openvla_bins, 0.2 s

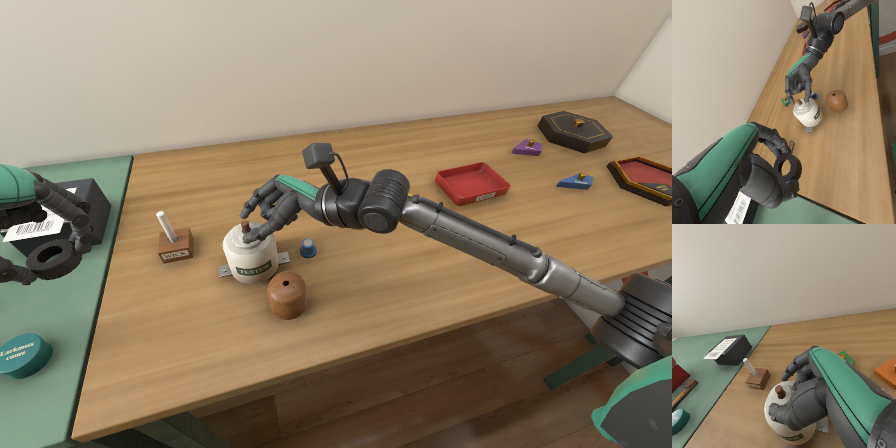R -135 -1 485, -80 55 23, -30 -70 65, 22, tips 15 21 125, 15 73 126, 6 44 74, -10 40 66, -21 39 59. L -307 34 336, -3 69 73, -54 60 -59, 37, tips 15 -20 124, 24 -72 125, 7 -73 125, -10 -43 55, -22 -42 50. Base. Head -17 39. Camera 1284, 4 -69 -73

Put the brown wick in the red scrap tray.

128 128 128 128 128 128 55 128 130 128 128 127 128 128 128 128 128 128 128 128 128 128 128 128 128 128 128 128 58 128 128 128 128 128 128 128 128 128 128 128 128 128 128 128 128 128 128 128 128
